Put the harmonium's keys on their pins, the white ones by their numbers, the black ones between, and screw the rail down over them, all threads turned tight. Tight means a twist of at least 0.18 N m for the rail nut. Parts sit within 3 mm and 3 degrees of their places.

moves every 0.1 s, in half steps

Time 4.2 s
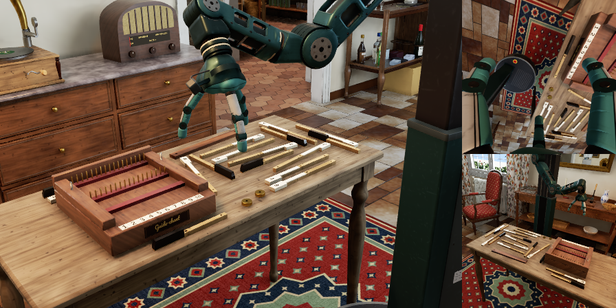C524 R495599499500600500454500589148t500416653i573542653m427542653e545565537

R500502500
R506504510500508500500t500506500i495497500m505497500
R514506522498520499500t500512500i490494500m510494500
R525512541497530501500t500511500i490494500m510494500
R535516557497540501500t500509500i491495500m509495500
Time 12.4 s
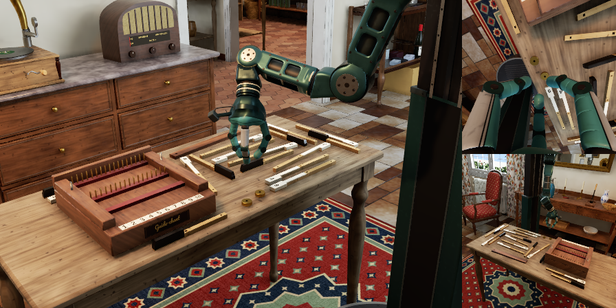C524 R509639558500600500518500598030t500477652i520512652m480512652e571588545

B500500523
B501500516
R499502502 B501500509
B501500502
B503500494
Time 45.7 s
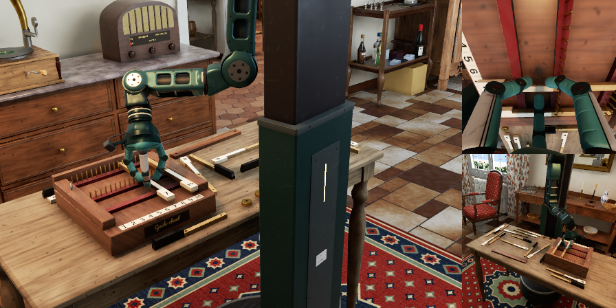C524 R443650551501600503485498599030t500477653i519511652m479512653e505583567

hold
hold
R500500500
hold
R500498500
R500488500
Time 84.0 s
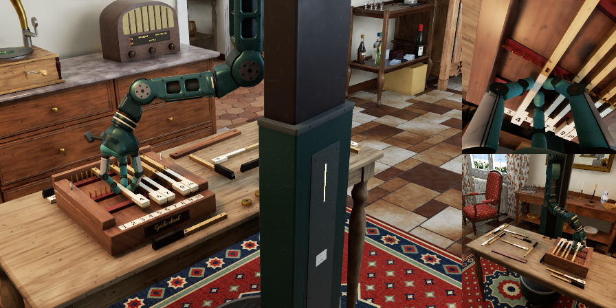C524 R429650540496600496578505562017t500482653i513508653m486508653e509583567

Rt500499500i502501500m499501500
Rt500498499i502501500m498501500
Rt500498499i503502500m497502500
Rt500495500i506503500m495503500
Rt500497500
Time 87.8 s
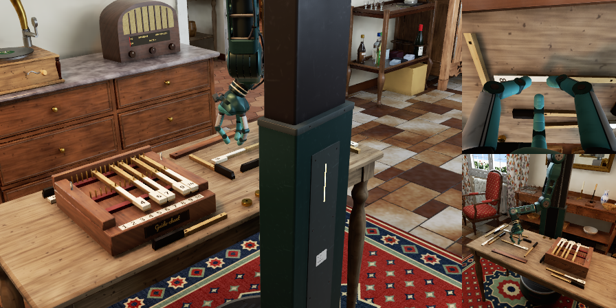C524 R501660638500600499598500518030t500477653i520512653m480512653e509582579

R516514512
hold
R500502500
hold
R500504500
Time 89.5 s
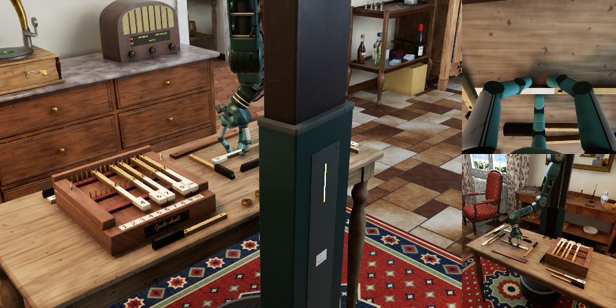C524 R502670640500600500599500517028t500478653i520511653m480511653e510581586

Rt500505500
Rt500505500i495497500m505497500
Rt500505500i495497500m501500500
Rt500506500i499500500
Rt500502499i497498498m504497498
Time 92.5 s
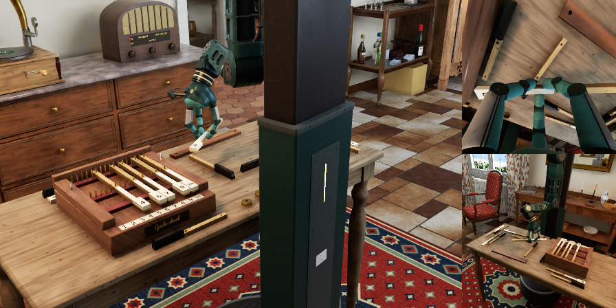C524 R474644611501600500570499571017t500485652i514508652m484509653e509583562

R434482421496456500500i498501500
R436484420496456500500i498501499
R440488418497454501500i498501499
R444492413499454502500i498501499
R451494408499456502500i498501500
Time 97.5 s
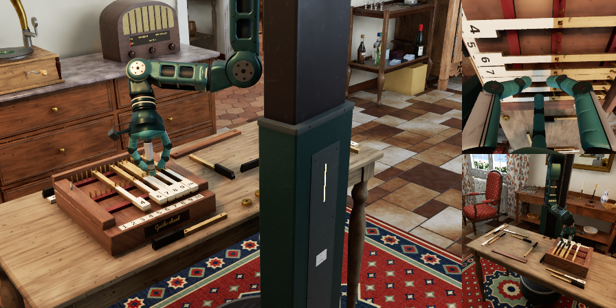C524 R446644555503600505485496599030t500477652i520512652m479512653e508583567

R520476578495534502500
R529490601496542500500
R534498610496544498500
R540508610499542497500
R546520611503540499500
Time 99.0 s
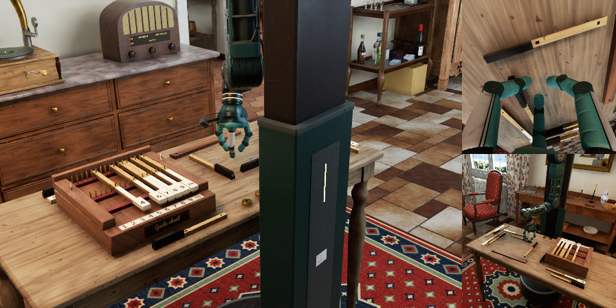C524 R499659615500598518510482598030t500477652i520512652m479512653e508583559

R610504535497450492500
R607504536489450490500
R609504537483452489500
R611504538480452490500
R609502537482454491500
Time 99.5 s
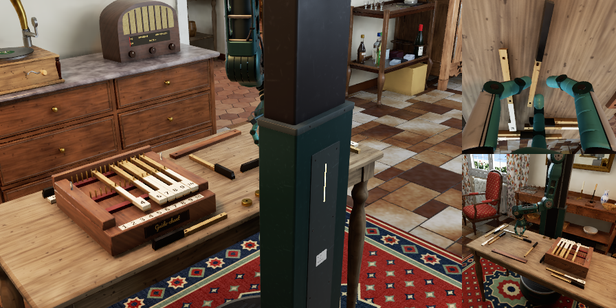C524 R531659625498600508462492592030t500477652i520512652m480512653e509583575

R605502535486456493500
R596504531491460496500
R580508528495464497500
R561508521497470496500
R545508517499478497500
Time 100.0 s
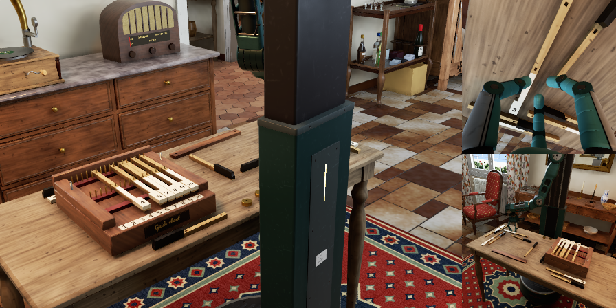C524 R554660631499600500434499575030t500477652i520512652m480512653e517580588

R528508511501486498500
hold
hold
R500502500
hold
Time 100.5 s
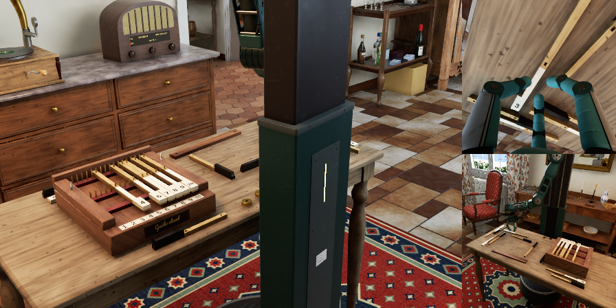C524 R557661632500600500429500571030t500477652i520512652m480512653e518579590

R502510501
R503524504499498497500
R504534506
R501536503
R500530500
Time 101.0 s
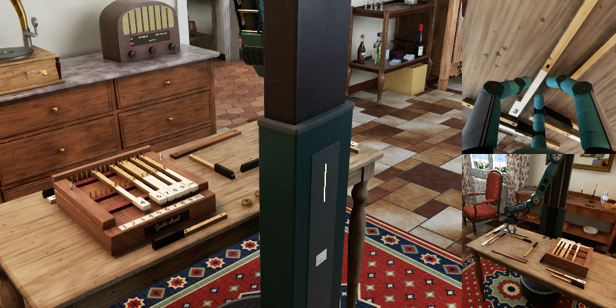C524 R558666633501600500429501570030t500477652i520512652m480512653e520578593

R500522500
R500514500
hold
R500504500
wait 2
Rt500505500i496498500m505497500
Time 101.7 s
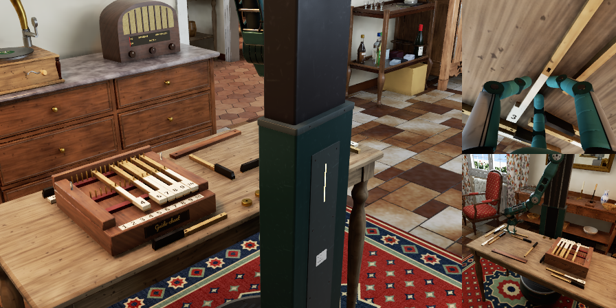C524 R558669633501600500429501570030t500477652i520512652m480512653e521577595

hold
Rt500505500i496498500m505497500
Rt500505500i496498500m505497500
Rt500501500i496498500m503499500
Ri495497500m500500499
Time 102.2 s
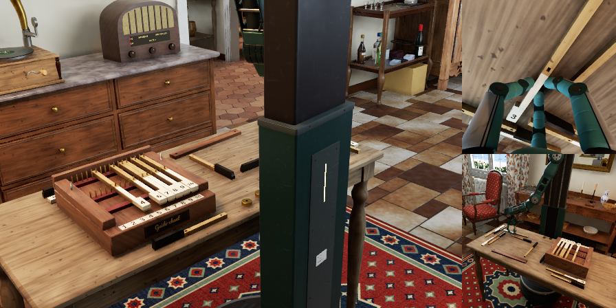C524 R558669633501600500429501570019t500482653i515509653m485509653e521577595

Rt500499499i495497499
Ri494497499
Rt500502499i498499499
Rt500504499i498499499m503498499
hold
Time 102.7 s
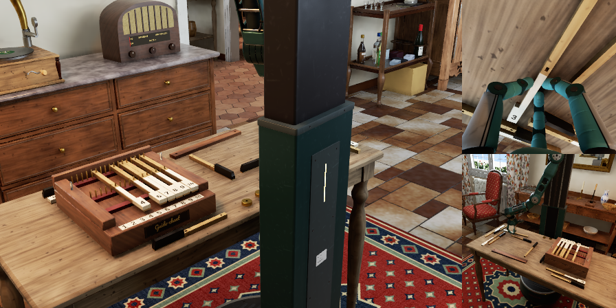C524 R558669633501600500429501570018t500481653i512507653m485509652e521577595

R501496503
R499486502i498498499m501499500
R500474500
R500466500
R500462500
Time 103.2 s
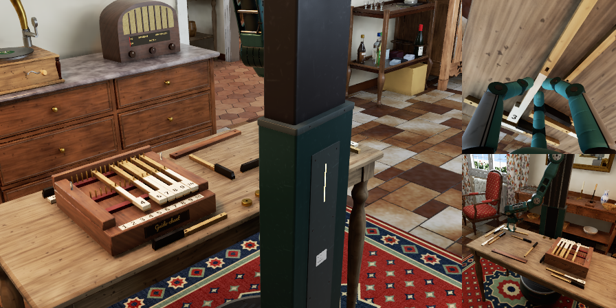C524 R558663633501600500429501570017t500481653i512507653m486508652e519579592

R500464500
R498470499
R500482500
R500494500
Ri499498499m501499499
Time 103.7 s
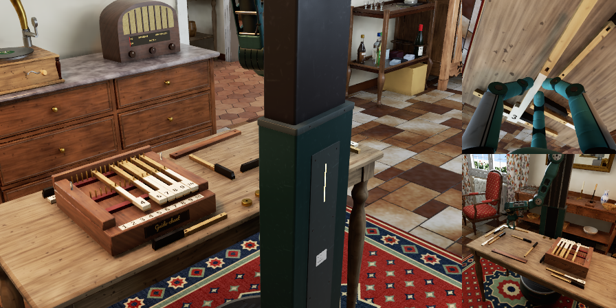C524 R558657633501600500429501570017t500481653i512507653m486508652e518580589

Ri499498499m501499499
Ri499498499m501499499
Ri499498499m500499500
Ri499498499m500499500
R501502503i499498499m500499500
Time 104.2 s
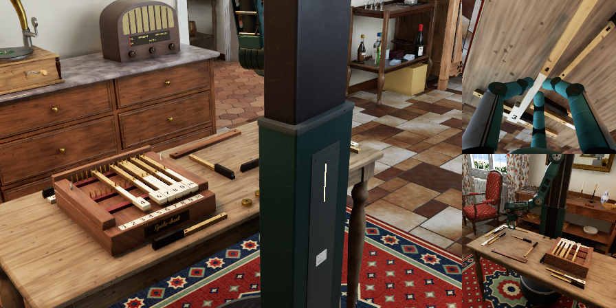C524 R558657633501600500429501570017t500481653i512507653m486508652e518580589

Ri499498499m501498500
Ri499498499m501498500
R500504500i499498499m501498499
Ri499498499m500498499
R497502501i499498499m500498499
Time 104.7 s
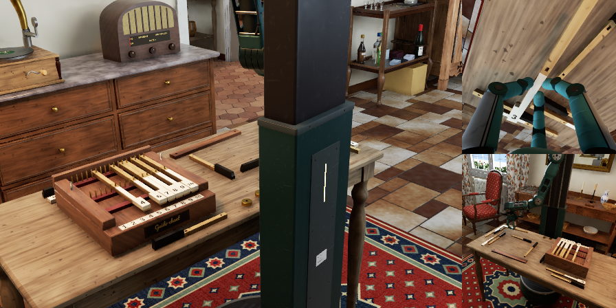C524 R558657633501600500429501570017t500481653i513507652m486508652e518580589

R481500507500508500500i499498499m500498500
R459500516500516500500i499498500m500498500
R437502525500522500500i499498500m500498500
R418504531500528500500i499498499m501498499
R400508536500532500500i498498499m501498499
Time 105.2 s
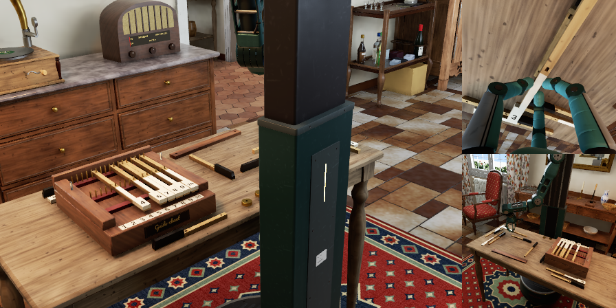C524 R543657639502600500443501582017t500481653i513507653m486508652e515579593

R390510538499534502500i498498499m500498500
R385510535499536502500i499498499m500499500
R384508533500536500500i499498499m500498500
R383508526500536500500i499498499m501498499
R381506520500538500500
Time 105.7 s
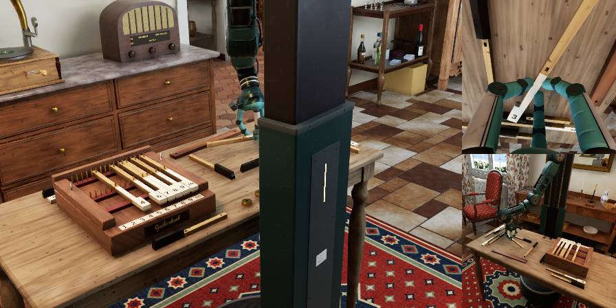C524 R513659647503600499472501596017t500481653i512507653m486508652e508575604

R381504507499540502500
R382504496501540503500i499498499m500499500
R384502482501538503500i499498499m500499500
R387500467503538504500
R392494452503538504500i499498499m500498499
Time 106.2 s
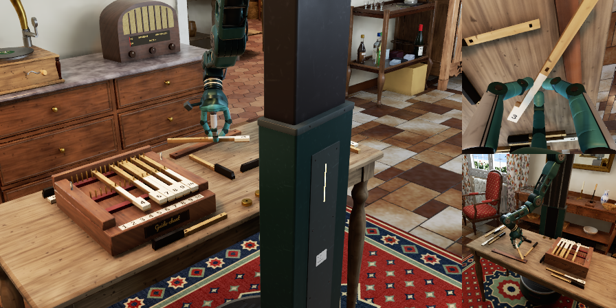C524 R482659644502600499507500600017t500481653i513507653m486508652e498574605

R395488442503536504500
R402478432501532503500
R406470423501528503500
R415460414501524503500
R423452407499520502500i499498499m500498500
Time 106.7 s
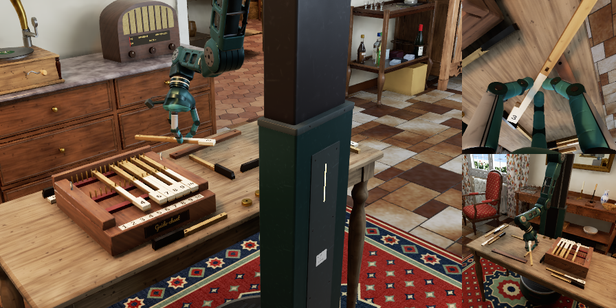C524 R459652627502600500531499595017t500481653i513507652m486508652e495580588

R433448399499516502500
R440448393498514504500
R446456387496512503500
R449464384497512501500
R454476380499514502500
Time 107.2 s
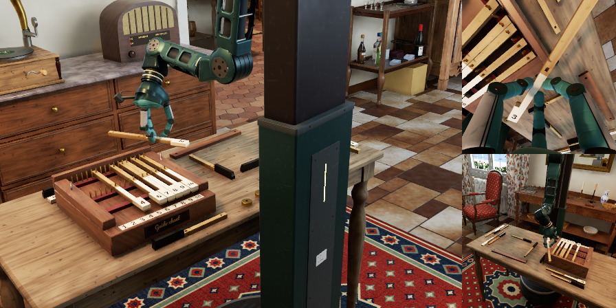C524 R442638595502600499544500590017t500481653i512507652m486508652e500583573

R460486376501518503500
R463496373501522503500
R467500375501524503500
R469504376499526502500
R472506380499530502500
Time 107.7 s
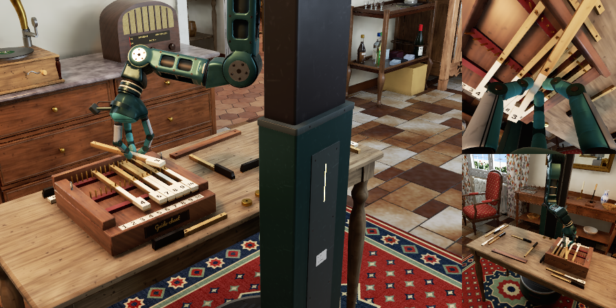C524 R432637562502600500561499579017t500481653i512507652m486508652e507583567

R476510384498532504500
R479512392497530505500
R483516412496526505500
R485522435496522503500
R492532465499514502500
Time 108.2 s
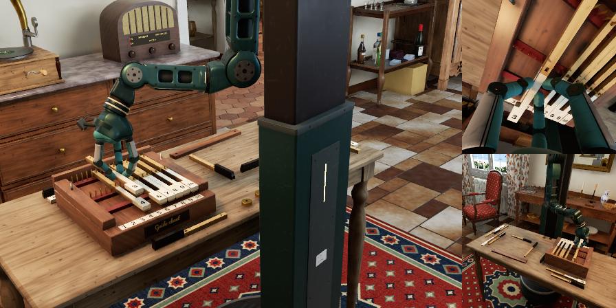C524 R428640540501600498577501564017t500481653i512507652m486508652e506583566

R496536489
R499524502
R499510502
R500502500499500502500
hold
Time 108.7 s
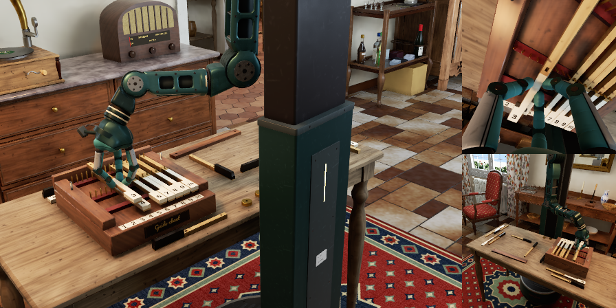C524 R427645539499600498578502562017t500481653i512507652m486508652e505583566

hold
R498504499496500503500
R499504497496500505500
R499506497
R501508498
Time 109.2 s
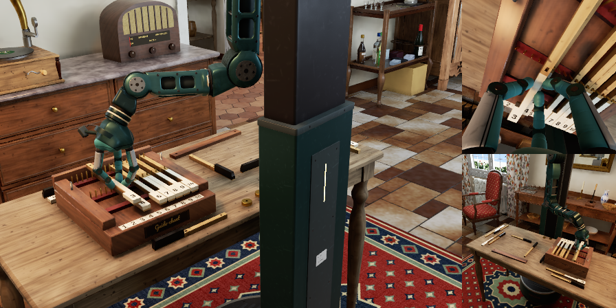C524 R427645538497600496578505562017t500481653i512507652m486508652e507583567

R500510500
R500510500
R500516500
R500518500
R500514500
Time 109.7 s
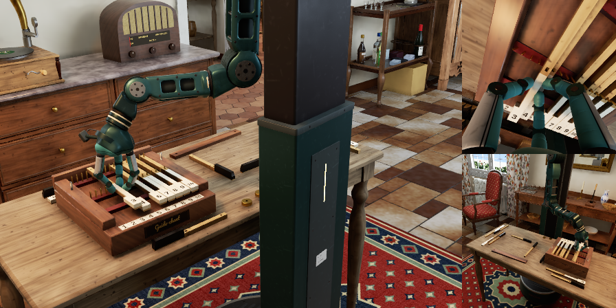C524 R427649538497600496578505562017t500481653i512507652m486508652e506583566

hold
hold
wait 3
R498502499
hold
hold
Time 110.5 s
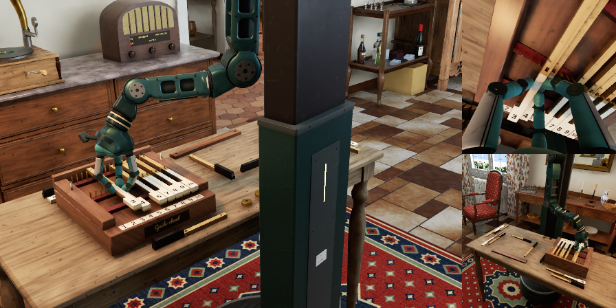C524 R427649538497600496578505562017t500481653i512507652m486508652e506583566

R500502500
hold
Rt500502499i499499500m500499500
Rt500501500i499500500
Rt500499500i501501500m499501500
R500502500t500498500i502501500m498501500
Rt500497500i503502500m497502500
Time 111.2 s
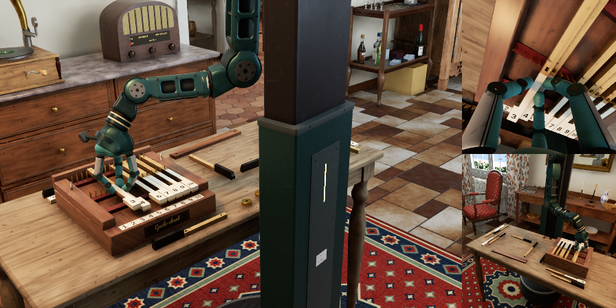C524 R427649538497600496578505562019t500479653i513508652m485509652e506583566

Rt500497500i503502500m497502500
Ri506503500m496502500
Rt500499499
hold
hold
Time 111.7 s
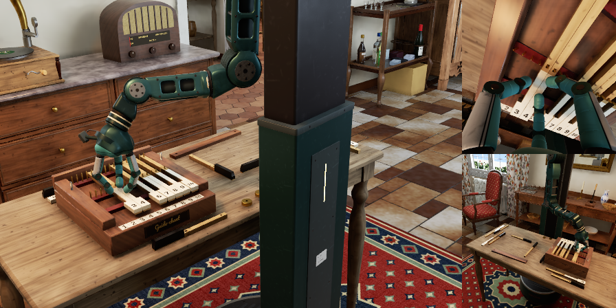C524 R427649538497600496578505562029t500477652i520511652m480511652e506583566

hold
R500502500
R500500500
R500498500
R500494500
R500486500
R503474508
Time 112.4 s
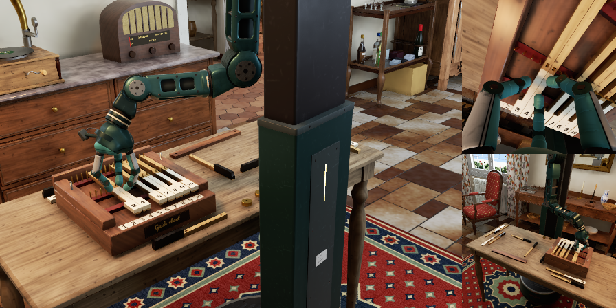C524 R427647538497600496578505562029t500477652i520511652m480511652e506583566

R507462523501500498500
R515464552502500496500
R525472586503502495500
R534482610503504493500
R538488618502504492500
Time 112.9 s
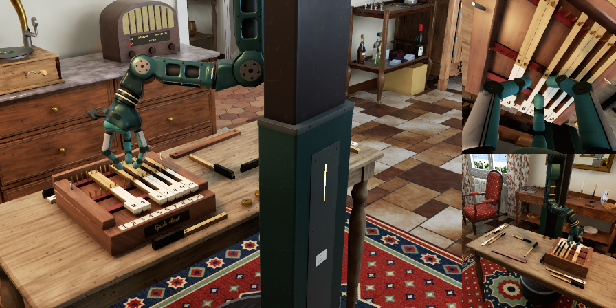C524 R432638554500600497579501561029t500476652i520511652m480511652e512583567

R542492620500506491500
R544492619500508491500
R550494617500512491500
R555496616501514494500
R560496611500518496500
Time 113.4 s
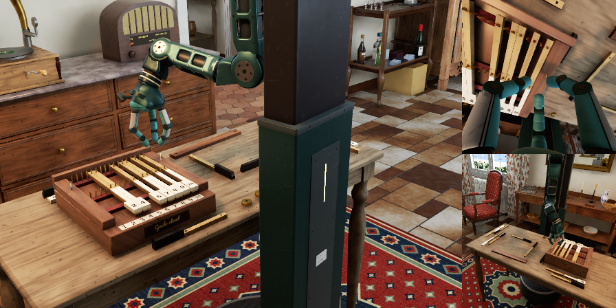C524 R446636585506600495584497553029t500476652i520511652m480511652e513583563

R566496607501524498500
R571498601503530499500
R577498593503532499500
R581500586504536500500
R582500582505540503500
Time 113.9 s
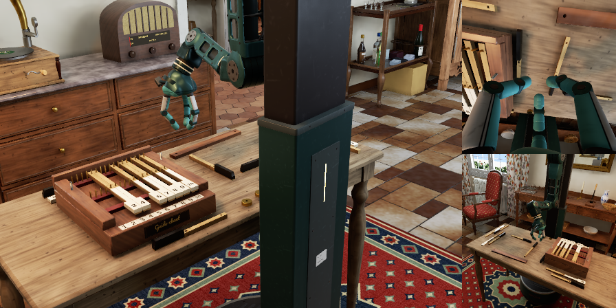C524 R465634610504600494596498529029t500476652i520511652m480511652e510583561

R585500577506542501500
R587500573506542501500
R588502571506542501500
R589502570504544500500
R590500570505546498500
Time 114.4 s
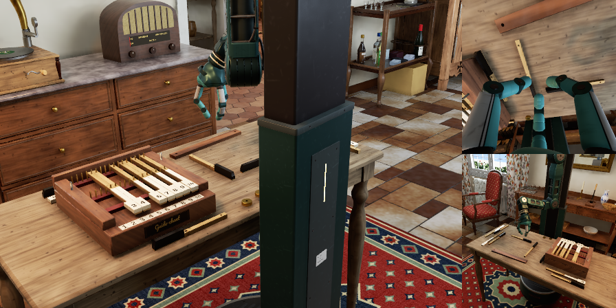C524 R488634629500600497600500491029t500476652i520511652m480511652e507583563

R591500569504546497500
R592502567503544499500
R592500567503544499500
R592500567501544498500
R593500565501544498500
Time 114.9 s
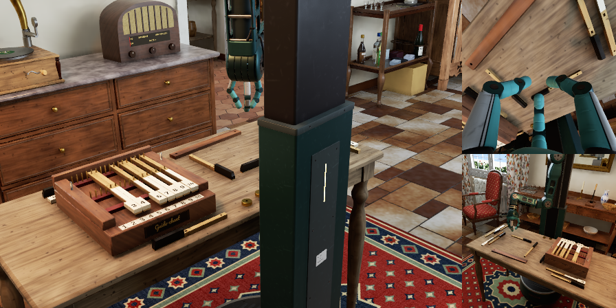C524 R513633646499600499588501453029t500476652i520511652m480511652e510583575

R591500564501544498500
R592500562501544498500
R592498562501544498500
R592498562501542498500
R592500562501542498500
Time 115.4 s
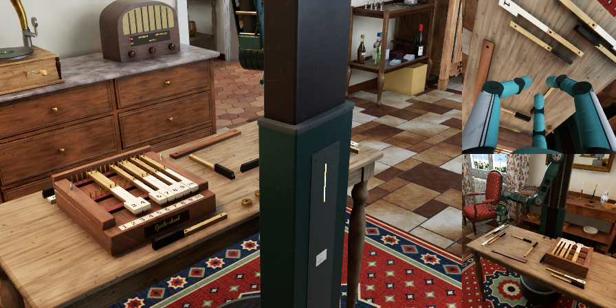C524 R537632662499600499563500422029t500476652i520511652m480511652e519579590

R594500563501542498500
R590498561501542498500
R588498558501540498500
R579498552501534498500
R569498545501528498500
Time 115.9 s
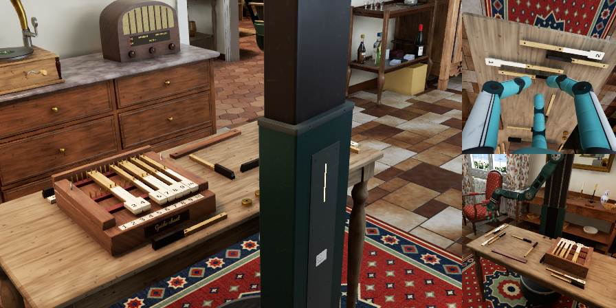C524 R561632677499600499530500405029t500476652i520511652m480511652e532570605

R551500536501522498500
R539500525501516498500
R525500517501510498500
hold
hold
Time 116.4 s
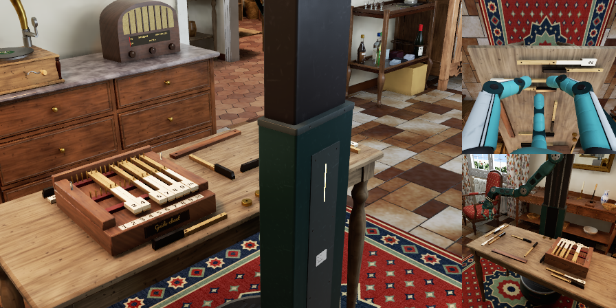C524 R571631683500600499518500402029t500476652i520511652m480511652e537564612

hold
R500506500
R500516500e498516499
R500530500e498532499
R500546500e498542499
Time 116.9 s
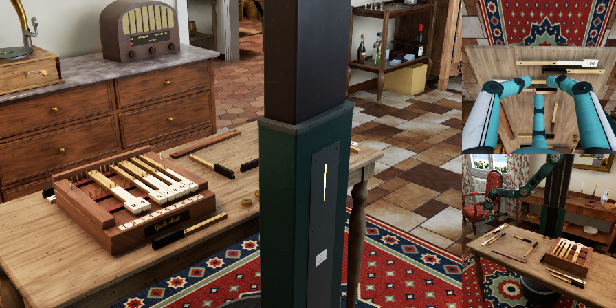C524 R570634683500600500518500402029t500476652i520511652m480511652e537567612

R499554502e501542503
R499554502e500542500
R499546502e500542500
R500542500e500542500
R500542500e499542497
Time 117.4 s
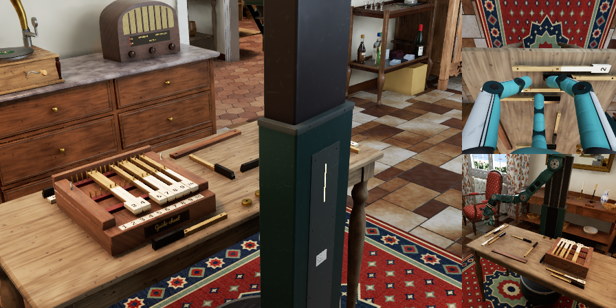C524 R570646683500600500518500402029t500476652i520511652m480511652e537578612

R501544498e500542500
R500544500e500542500
R502544501e500542500
R502544501e500544500
R500538500e499546497
